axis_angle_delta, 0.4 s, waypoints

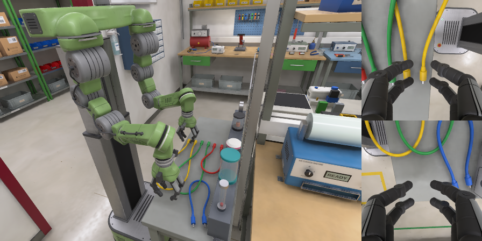R 404 -309 97, 0 0 -100, 100 -2 0, 31, tips 18 -23 146, 18 23 146, -18 23 146, -18 -23 147. L 344 85 46, -1 0 -100, -100 0 1, 30, tips 18 23 147, 18 -23 147, -18 -23 147, -18 23 147. Base. Camera 636 -713 681, -33 79 -52, 93 35 -5

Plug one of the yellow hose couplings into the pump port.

right position: -0.1 0.1 0.0; gripper: 3.0; thumb: 0.0 0.0 0.0; index: 0.0 0.0 0.0; middle: 0.0 0.0 0.0; ring: 0.0 0.0 0.0
left position: -0.3 0.0 -0.5; rotation: -0.56 -0.57 0.61 0.8; gripper: 2.6; thumb: 0.0 -0.2 -0.1; index: 0.0 0.4 -0.1; middle: 0.0 0.4 -0.1; ring: 0.0 -0.4 -0.1
base: 0.0 0.0 0.0
